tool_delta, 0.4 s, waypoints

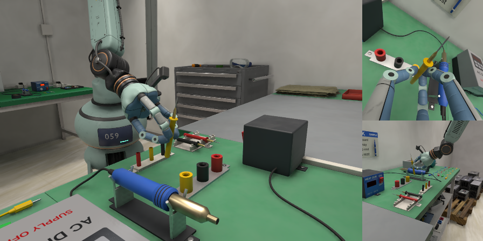R -35 168 509, 59 55 -59, -69 -3 -72, 6, tips 0 -18 147, 7 3 145, -6 4 145. Base. Camera 288, -1 26 97, 100 3 0

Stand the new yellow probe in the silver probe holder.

R514505538513522497494t500514493i490490493m510489492
